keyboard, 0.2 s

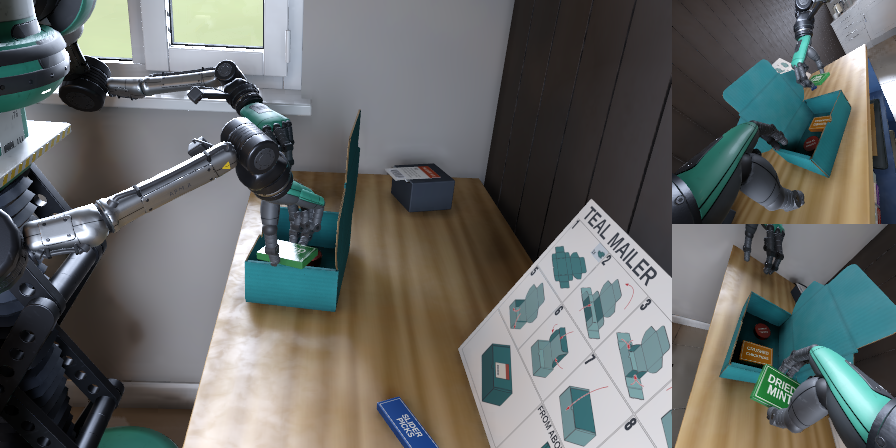R -53 447 845, 4 100 -2, 48 0 88, 50, tips 15 14 124, 24 78 125, 7 80 125, -10 42 57, -22 42 51. L -108 435 1165, 23 94 -25, -61 34 72, 71, tips 15 -4 125, 24 -89 125, 6 -89 125, -10 -40 66, -21 -40 59. Base. Camera 1419, 2 43 90, 100 -5 0

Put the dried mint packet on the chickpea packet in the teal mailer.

R> d5 f4 w41 q8 x15
